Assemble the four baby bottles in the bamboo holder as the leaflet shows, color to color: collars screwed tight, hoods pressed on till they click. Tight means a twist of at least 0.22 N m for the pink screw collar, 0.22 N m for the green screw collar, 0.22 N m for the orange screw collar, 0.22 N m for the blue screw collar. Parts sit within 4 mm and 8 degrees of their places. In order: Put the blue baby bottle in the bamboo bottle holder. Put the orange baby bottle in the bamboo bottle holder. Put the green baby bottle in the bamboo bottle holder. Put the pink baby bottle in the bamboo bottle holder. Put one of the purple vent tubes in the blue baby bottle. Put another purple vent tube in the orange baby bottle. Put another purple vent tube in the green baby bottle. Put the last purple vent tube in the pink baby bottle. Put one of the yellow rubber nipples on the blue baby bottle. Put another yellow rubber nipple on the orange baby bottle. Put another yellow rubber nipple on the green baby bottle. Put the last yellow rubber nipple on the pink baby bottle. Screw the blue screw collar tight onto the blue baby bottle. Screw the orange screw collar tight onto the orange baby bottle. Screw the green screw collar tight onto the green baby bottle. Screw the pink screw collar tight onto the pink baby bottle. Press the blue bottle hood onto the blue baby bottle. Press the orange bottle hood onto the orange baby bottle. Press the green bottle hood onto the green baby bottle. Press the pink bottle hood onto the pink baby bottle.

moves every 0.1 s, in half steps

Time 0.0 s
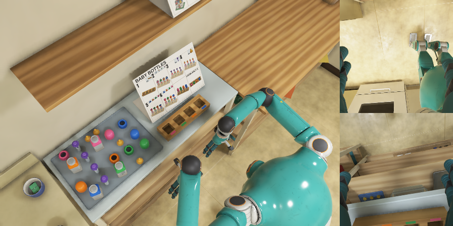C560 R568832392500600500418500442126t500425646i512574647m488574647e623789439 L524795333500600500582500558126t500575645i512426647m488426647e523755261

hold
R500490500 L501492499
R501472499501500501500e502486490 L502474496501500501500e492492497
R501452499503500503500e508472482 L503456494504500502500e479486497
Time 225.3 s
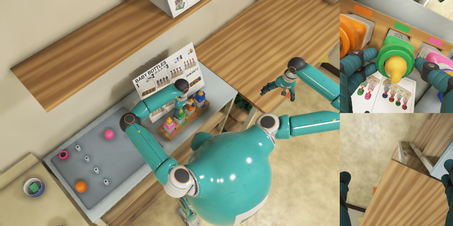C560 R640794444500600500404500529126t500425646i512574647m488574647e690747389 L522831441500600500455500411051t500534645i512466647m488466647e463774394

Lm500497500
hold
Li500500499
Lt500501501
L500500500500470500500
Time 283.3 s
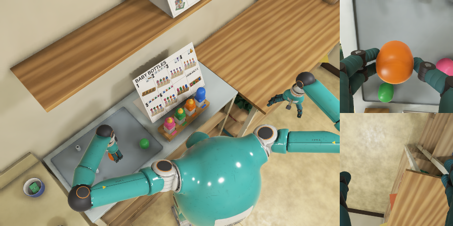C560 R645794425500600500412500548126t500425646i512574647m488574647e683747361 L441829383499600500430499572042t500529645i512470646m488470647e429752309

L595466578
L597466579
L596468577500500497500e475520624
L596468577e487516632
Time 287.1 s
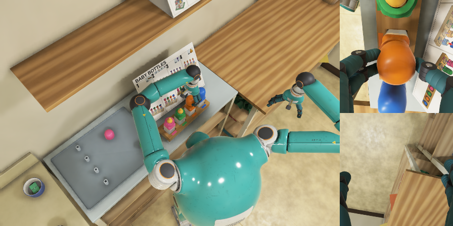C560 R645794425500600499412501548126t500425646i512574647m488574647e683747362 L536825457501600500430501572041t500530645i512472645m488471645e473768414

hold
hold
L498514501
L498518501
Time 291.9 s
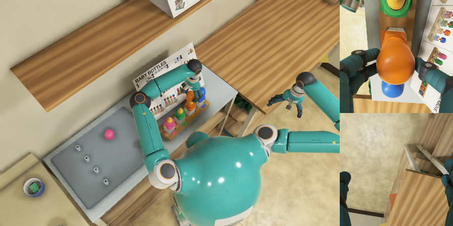C560 R645794425500600500412500548126t500425646i512574647m488574647e683747361 L536814457500600500430499572042t500530645i512471646m488471646e474762413

L500516500
L500532500
L500544500
L502546499
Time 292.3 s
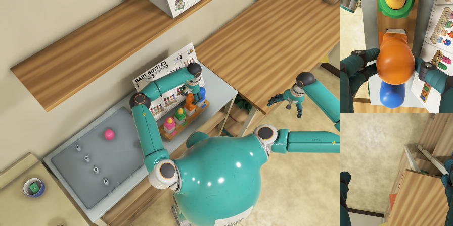C560 R645794425500600500412500548126t500425646i512574647m488574647e683747361 L536820457500600500430499572042t500530645i512471646m488471646e474765414

L502544499
L500534500
L500526500
L500528500
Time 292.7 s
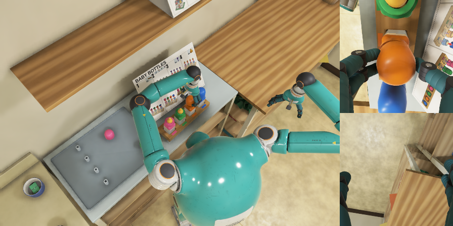C560 R645794424500600500412500548126t500425646i512574647m488574647e683747361 L536825457501600501430500572041t500530645i512471645m488471645e473768414

L500528500
L500524500
L500518500
L500510500
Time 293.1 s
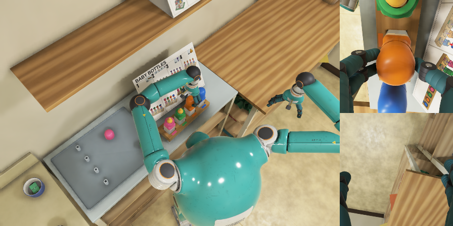C560 R645794425500600499412501548126t500425646i512574647m488574647e683747362 L536826457501600500430500572041t500529644i512471646m488471646e473768414

hold
hold
hold
hold
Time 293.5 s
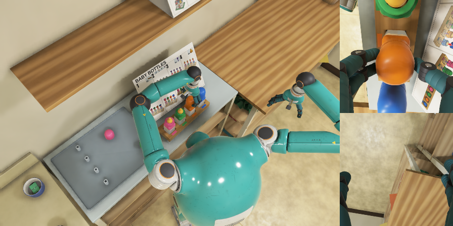C560 R645794425500600500412500548126t500425646i512574647m488574647e683747361 L536826457500600501430499572042t500529644i512470646m488470646e473768414

L500502500t500478493i500519495m500519495
L500498500t500492498i500507499m500507499
Lt500501500i500499500m500499500
Lt500502500i500498500m500498500
Lt500503500i500497500m500497500
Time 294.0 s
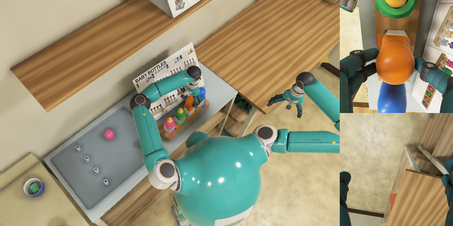C560 R645794425500600500412500548126t500425646i512574647m488574647e683747361 L536826457500600501430499572047t500532644i512468647m488468646e473768414

Lt500503500i500496500m500496500
Lt500503500
hold
Lt500501500
hold
Lt500501501
L500500500t500502501
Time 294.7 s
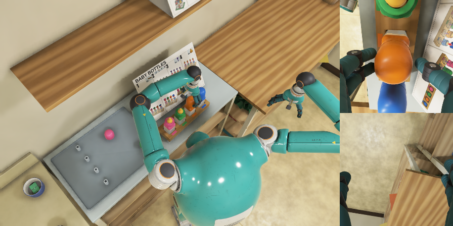C560 R645794425500600500412500548126t500425646i512574647m488574647e683747361 L536826457500600500430500572054t500536645i512465646m488465646e473768414

hold
hold
L500484500
L499464498
L496442498
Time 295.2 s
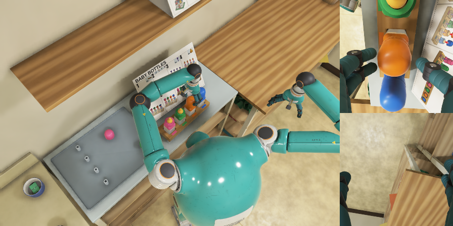C560 R645794425500600500412500548126t500425646i512574647m488574647e683747361 L536820456500600500430499572055t500536645i512465646m488465646e473766414

L491434495t500502500i500498500m500498500
L477446480
L457470465
L434488448
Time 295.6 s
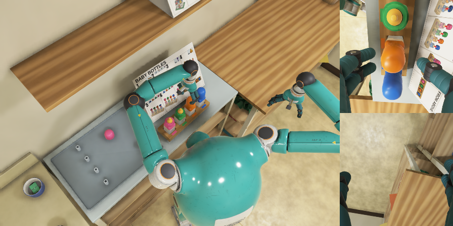C560 R645794425500600500412500548126t500425646i512574647m488574647e683747361 L529810451500600501430499572058t500538645i512463646m488463646e468759410

L417498433
L408502425
L407506423
L407506423
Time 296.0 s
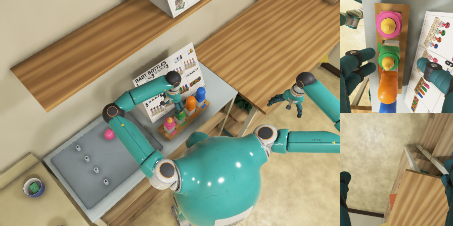C560 R645794425500600500412500548126t500425646i512574647m488574647e683747361 L509811435500600501430500572058t500538645i512463646m488463646e447760397

L404508423498500501500e417496407
L408510425
L413514428498500501500
L426532441
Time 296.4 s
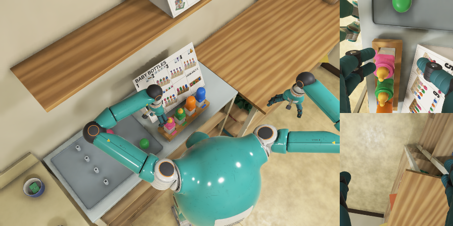C560 R645794425500600500412500548126t500425646i512574647m488574647e683747361 L489814419500600501430499572058t500538645i512463646m488463646e430760376

L440558453
L449584458498500501500
L453598463
L460592468
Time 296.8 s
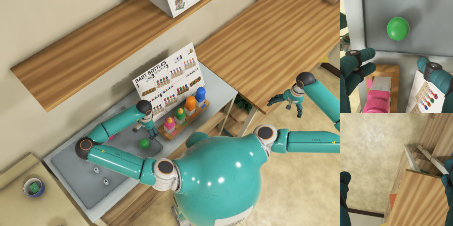C560 R645794425500600500412500548126t500425646i512574647m488574647e683747361 L478832410500600500430500572058t500538645i512463646m488463646e423767361

L466580473
L478558482501500502500
L487538490
L495518497e500500497
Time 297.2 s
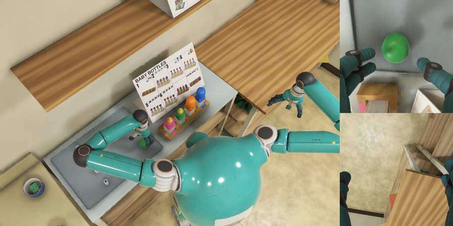C560 R645794425500600500412500548126t500425646i512574647m488574647e683747361 L474843407500600501430500572058t500538645i512463646m488463646e421772355

hold
hold
hold
L500518500
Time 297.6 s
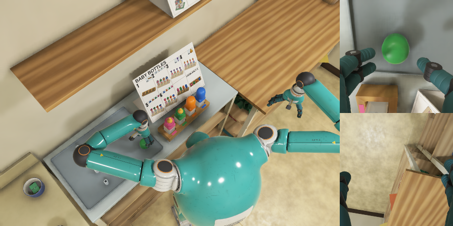C560 R645794425500600500412500548126t500425646i512574647m488574647e683747361 L474844407500600500430500572058t500538645i512463646m488463646e421771355

L500536500
L500546500
L500546500
L500538497
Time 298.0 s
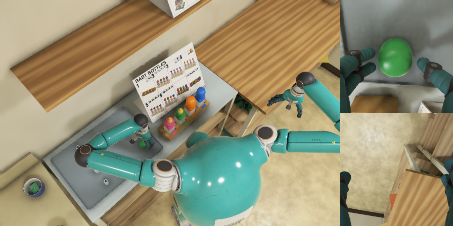C560 R645794425500600500412500548126t500425646i512574647m488574647e683747361 L474853407500600500430500572058t500538645i512463646m488463646e421776356

L499526498
L500512500
L500504500498500501500
hold
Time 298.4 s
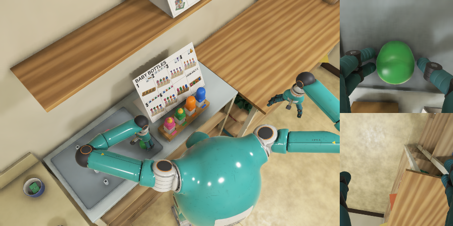C560 R645794425500600500412500548126t500425646i512574647m488574647e683747361 L474856407500600500430500572058t500538645i512463646m488463646e421778357

hold
hold
Lt500495500i500505500m500505500
hold
Lt500495500i500505500m500505500
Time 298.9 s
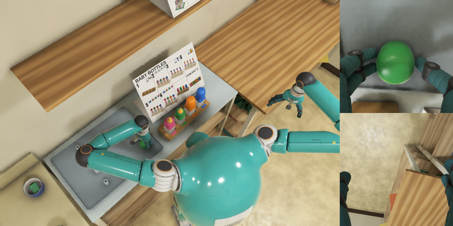C560 R645794425500600500412500548126t500425646i512574647m488574647e683747361 L474856407500600500430500572051t500534645i512467647m488467646e421778357

Lt500495500i500505500m500505500
Lt500495500i500505500m500505500
Lt500499500i500505500m500501500
Lt500494499i500504499m500504499
Lt500482495i500512497m500513497
Lt500471490i500520494m500521494
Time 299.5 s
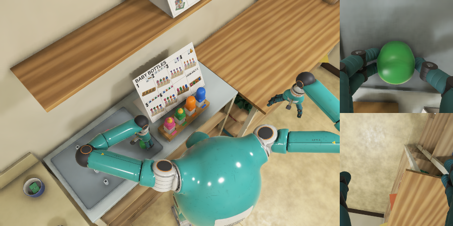C560 R645794425500600500412500548126t500425646i512574647m488574647e683747361 L474856407500600500430500572044t500531645i512470646m488469646e421778357

Lt500470488i500522493m500523493
Lt500470489i500524493m500525493
L500492500t500471489
L500476500
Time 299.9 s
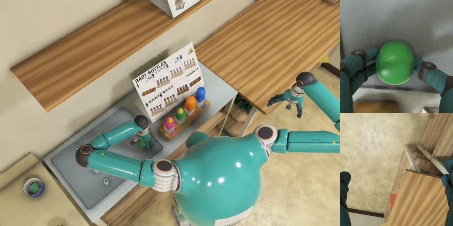C560 R645794425500600500412500548126t500425646i512574647m488574647e683747361 L474856407500600500430500572042t500529645i512470646m488469646e421778357

L504450502
L509424508
L521408517e507454515
L535398526
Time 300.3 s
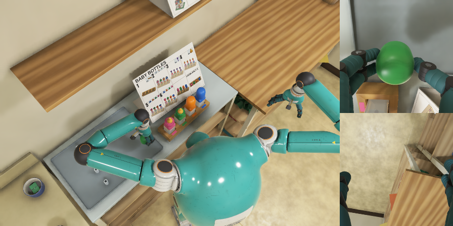C560 R645794425500600500412500548126t500425646i512574647m488574647e683747361 L476840408499600500430499572042t500529645i512470646m488470646e421770358

L546396533499500498500
L548398536
L551404539
L556418542
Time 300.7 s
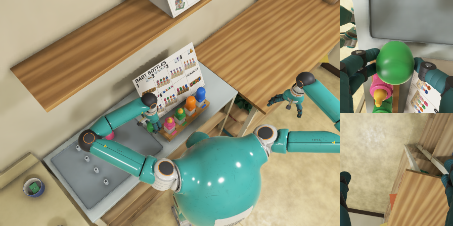C560 R645794425500600500412500548126t500425646i512574647m488574647e683747361 L486818416499600500430500572042t500529645i512470646m488470646e427762370

L567444549
L581470558500500497500e556482588
L589490565
L594496571
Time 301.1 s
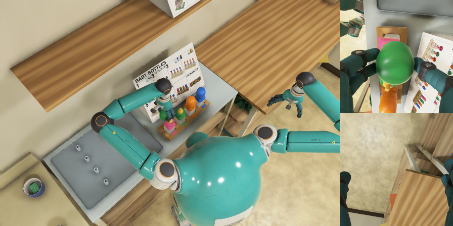C560 R645794425500600500412501548126t500425646i512574647m488574647e683747361 L503810428500600500430500571042t500529645i512470646m488470646e439758389

L590500566
L577506556
L555514541
L533520525
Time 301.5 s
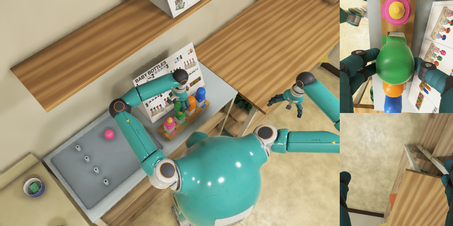C560 R645794425500600500412500548126t500425646i512574647m488574647e683747361 L520811440500600500430500572042t500529645i512470646m488470646e454759403

L516518513
hold
L500502500
hold
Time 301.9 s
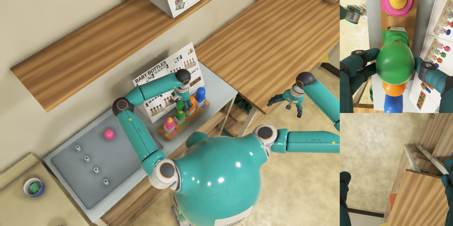C560 R645794425500600500412500548126t500425646i512574647m488574647e683747361 L522814442500600500430500572042t500529645i512470646m488470646e456760405

L500500500
L498508501
L496522501
L494536499
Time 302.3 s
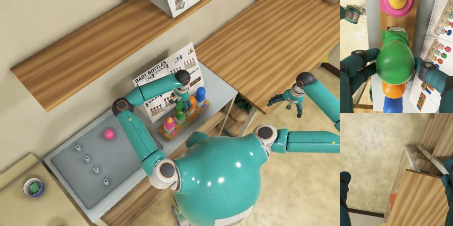C560 R645794425500600500412500548126t500425646i512574647m488574647e683747361 L522816442500600500430500572042t500529645i512470646m488470646e456762405

L497546500
L500546500
L500538500
L500528500
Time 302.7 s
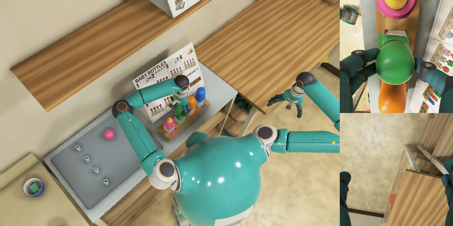C560 R645794425500600500412500548126t500425646i512574647m488574647e683747361 L521824442500600500430500572042t500529645i512470646m488470646e455766405

L499524498
L499526498
hold
L500518500
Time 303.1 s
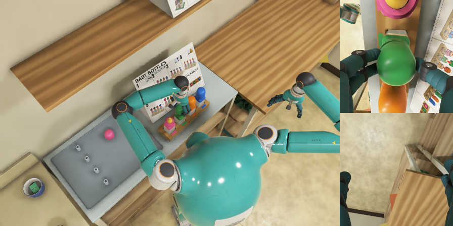C560 R645794424500600500412500548126t500425646i512574647m488574647e683747362 L521825442501600500430501572042t500531645i512472645m488471645e455767405

L499510498
L499506498
hold
hold
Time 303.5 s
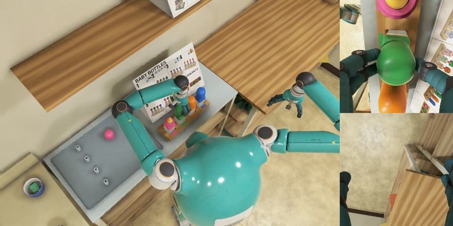C560 R645794425500600500412500548126t500425646i512574647m488574647e683747361 L521825442501600500430501572042t500530645i512472645m488471645e455767405

L500512500
L500516500
L497520500500500503500
L497522500
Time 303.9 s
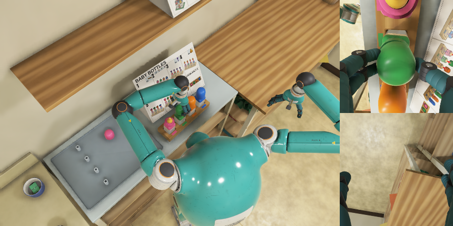C560 R645794424500600500412500548126t500425646i512574647m488574647e683747361 L521825442501600501430500572042t500530645i512472645m488471645e455767405

L500526500
L500528500
L497528500
L497524500
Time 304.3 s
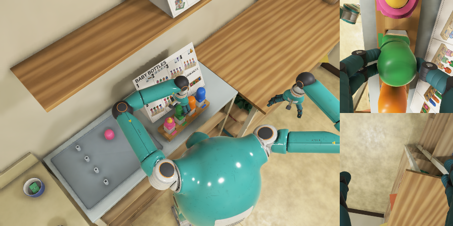C560 R645794424500600500412500548126t500425646i512574647m488574647e683747361 L522826442501600500430501572042t500531645i512472645m488471645e455767405

L499514498
L499504498
L499504498
hold
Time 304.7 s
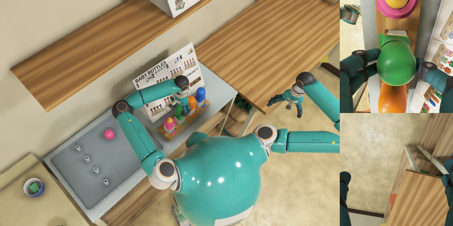C560 R645794425500600500412500548126t500425646i512574647m488574647e683747361 L521825442501600500430501572042t500531645i512472645m488471645e455767405

L499506498
hold
hold
L500510500
L500516500
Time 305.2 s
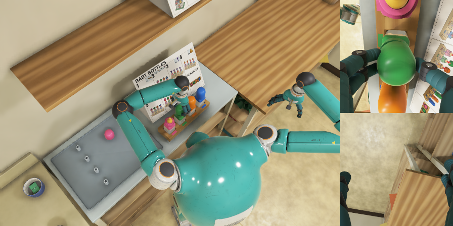C560 R645794425500600500412500548126t500425646i512574647m488574647e683747361 L521825442500600500430500572042t500531645i512472645m488471646e455767405

L497520500
L497524500
L499528498
L499530498
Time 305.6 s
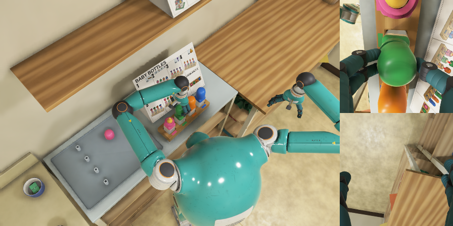C560 R645794424500600500412500548126t500425646i512574647m488574647e683747361 L521826442501600501430500572042t500531645i512472645m488471645e455767405

L497530500
L497526500
L497514500
L497502500
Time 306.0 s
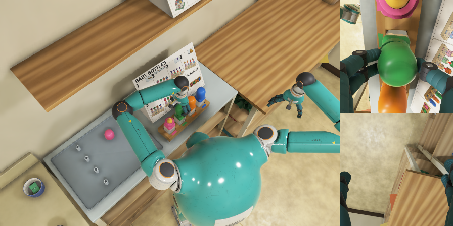C560 R645794424500600500412500548126t500425646i512574647m488574647e683747362 L522826442501600500430501572042t500532645i512473645m488472645e455767405

L497502500
L499504498
hold
hold
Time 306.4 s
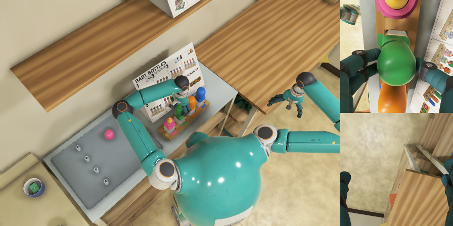C560 R645794425500600500412500548126t500425646i512574647m488574647e683747361 L521825442500600500430500572042t500531645i512472646m488471646e455767405

L500492500
L500478500
L500460500
L500450500
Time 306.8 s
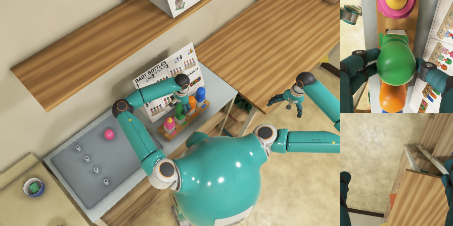C560 R645794425500600500412500548126t500425646i512574647m488574647e683747361 L521821442500600500430499572042t500531645i512472646m488471646e455764405

L500458500
L500472500
L500486500
L498496501
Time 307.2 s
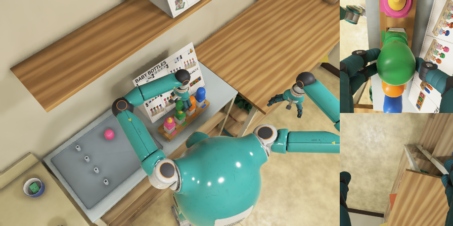C560 R645794425500600500412500548126t500425646i512574647m488574647e683747361 L521814442499600501430499572042t500531645i512472646m488471646e456760404

hold
hold
L500518500
L500534500
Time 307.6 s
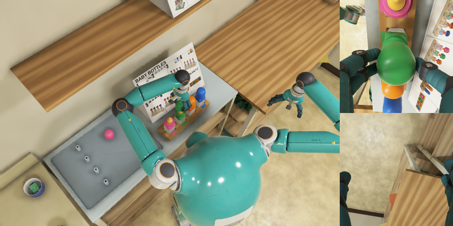C560 R645794425500600500412500548126t500425646i512574647m488574647e683747361 L521816442499600500430499572042t500531645i512472646m488471646e456761404

L500544500
L500548500
L500544500
L500534500
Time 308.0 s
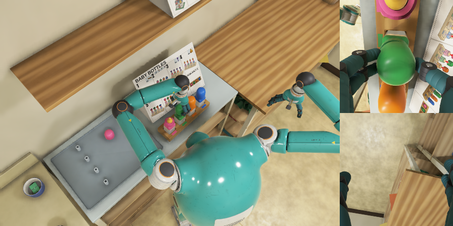C560 R645794425500600500412500548126t500425646i512574647m488574647e683747361 L521825442499600500430499572042t500531645i512472646m488471646e455766405

L500524500
L502522499
L500522500
hold
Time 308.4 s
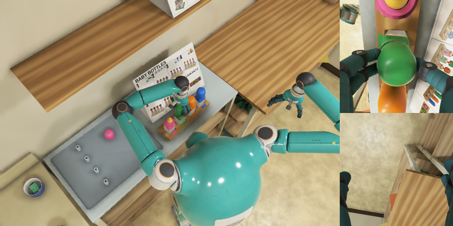C560 R645794424500600500412500548126t500425646i512574647m488574647e683747361 L521826442500600501430500572042t500531645i512472645m488471645e455767405

L500512500
L500506500
L500506500
hold
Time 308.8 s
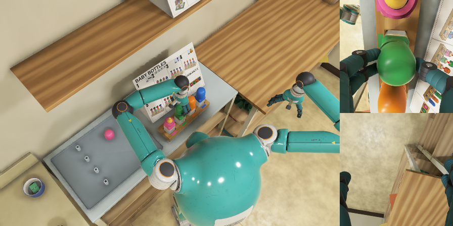C560 R645794425500600500412500548126t500425646i512574647m488574647e683747361 L521825442500600500430500572042t500531645i512472646m488471646e455767405

hold
L500510500
L500514500
L500518500
L499520498
L499524498
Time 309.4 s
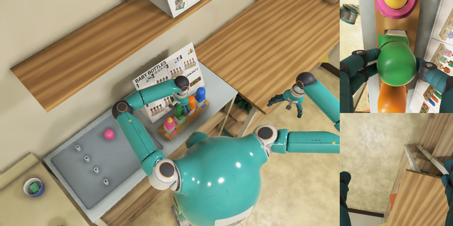C560 R645794424500600500412500548126t500425646i512574647m488574647e683747361 L521826442500600501430500572042t500531645i512472646m488471646e455767405

L500526500
L500526500
L499524498
L499514498
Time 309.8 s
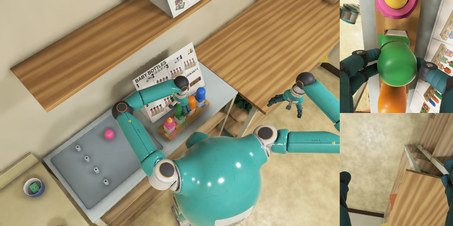C560 R645794424500600500412500548126t500425646i512574647m488574647e683747361 L521826442501600500430500572042t500531645i512473645m488472645e455768405

L500504500
L500504500
hold
hold
